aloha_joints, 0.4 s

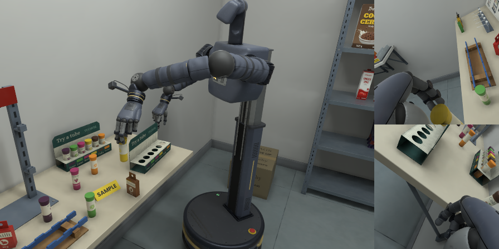R joints -39 53 7 127 52 -45 -12, 320 -300 842, 0 0 -100, 82 57 0, 34, tips 15 13 124, 15 80 125, 7 43 75, -10 40 66, -21 39 59. L joints 105 26 -119 78 -116 80 -65, 689 249 1067, 16 5 -99, -55 -83 -13, 27, tips 15 -25 124, 24 -66 126, 6 -66 125, -10 -42 56, -22 -41 51. Torso joints 765. Base. Camera 888 1129 1502, -43 -82 -39, -89 45 4
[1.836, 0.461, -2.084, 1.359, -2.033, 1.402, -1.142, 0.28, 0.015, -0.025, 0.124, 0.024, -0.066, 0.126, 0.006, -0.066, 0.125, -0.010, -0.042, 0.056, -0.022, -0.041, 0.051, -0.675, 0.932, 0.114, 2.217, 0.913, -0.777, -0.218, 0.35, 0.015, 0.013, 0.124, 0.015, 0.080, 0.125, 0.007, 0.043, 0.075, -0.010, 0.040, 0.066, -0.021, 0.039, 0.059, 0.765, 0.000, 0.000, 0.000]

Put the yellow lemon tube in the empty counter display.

[1.901, 0.496, -2.063, 1.702, -2.095, 1.404, -1.088, 0.13, 0.016, -0.036, 0.122, 0.023, -0.060, 0.124, 0.006, -0.061, 0.124, -0.011, -0.042, 0.056, -0.021, -0.041, 0.051, -0.675, 0.932, 0.114, 2.217, 0.912, -0.777, -0.218, 0.35, 0.016, 0.013, 0.124, 0.015, 0.080, 0.125, 0.007, 0.043, 0.074, -0.010, 0.040, 0.065, -0.021, 0.039, 0.059, 0.765, 0.000, 0.000, 0.000]
